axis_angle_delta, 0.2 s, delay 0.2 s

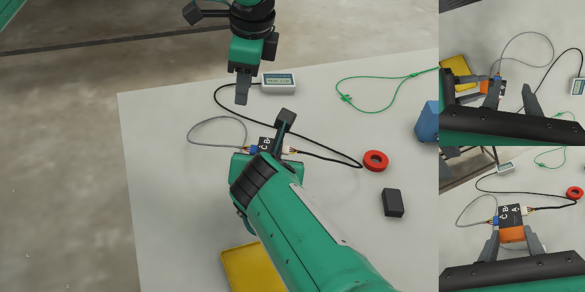R 581 146 125, 36 67 -65, 88 -48 -1, 44. L 567 241 226, -3 2 -100, 49 87 0, 38. Camera 334 -309 719, 22 65 -73, 95 -32 1

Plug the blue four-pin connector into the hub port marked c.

right position: -1.6 -7.2 -1.4; rotation: -0.02 -0.04 1.00 13.3; gripper: 3.4
left position: -0.3 0.8 1.1; rotation: 0.96 -0.25 -0.12 0.6
